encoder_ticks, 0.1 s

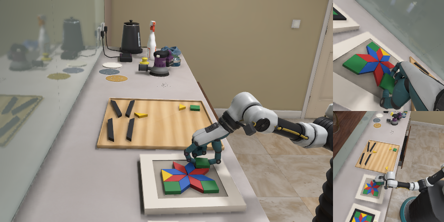R joints 21 -8 91 -17 -71 13, 562 -209 27, 7 -2 -100, 97 -23 7, 25, tips 18 20 106, 16 74 108, 6 45 62, -10 43 56, -22 42 51. Torso joints 447. Base. Camera 969 543 548, -32 -86 -38, -94 33 6
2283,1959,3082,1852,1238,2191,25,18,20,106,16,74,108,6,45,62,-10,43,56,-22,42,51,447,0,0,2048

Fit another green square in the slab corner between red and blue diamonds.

2284,1956,3077,1849,1241,2192,9,18,24,105,17,69,107,6,45,62,-11,43,56,-21,41,51,447,0,0,2048
